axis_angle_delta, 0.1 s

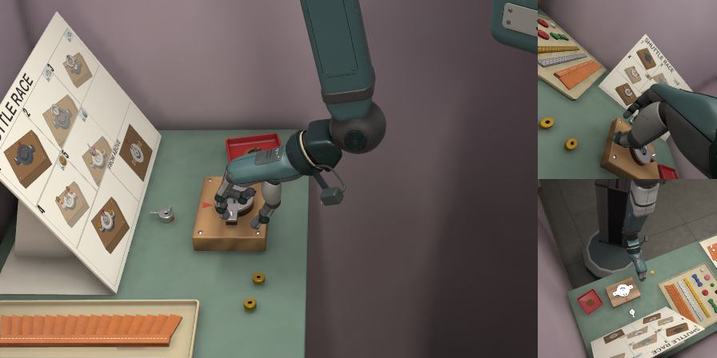R 458 257 91, 26 14 -95, 81 51 30, 19, tips 15 22 124, 15 69 125, 6 44 74. Base. Camera -212 913 861, 54 -59 -60, -75 -65 -4

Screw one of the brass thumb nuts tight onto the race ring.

position: -2.6 2.4 -0.1; rotation: -0.31 0.66 0.68 5.5; gripper: 1.2; thumb: 0.1 0.6 -0.1; index: 0.0 -0.5 0.0; middle: 0.0 0.0 0.0
base: 0.0 0.0 0.0
